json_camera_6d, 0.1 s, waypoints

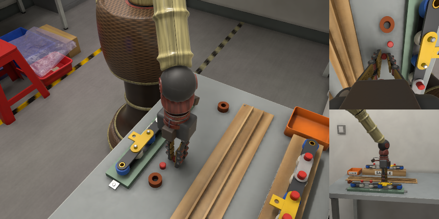R 32 137 814, 1 70 71, -84 -38 38, 17. Base. Camera 1481, -1 -70 -72
{"arm": {"position": [0.032, 0.137, 0.814], "rotation": [-0.540, 0.605, -0.585, -0.841, -0.380, 0.384], "gripper": 0.017}, "base": [0.000, 0.000, 0.000]}

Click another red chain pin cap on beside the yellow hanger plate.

{"arm": {"position": [0.025, 0.117, 0.800], "rotation": [-0.542, 0.604, -0.584, -0.840, -0.380, 0.387], "gripper": 0.008}, "base": [0.000, 0.000, 0.000]}
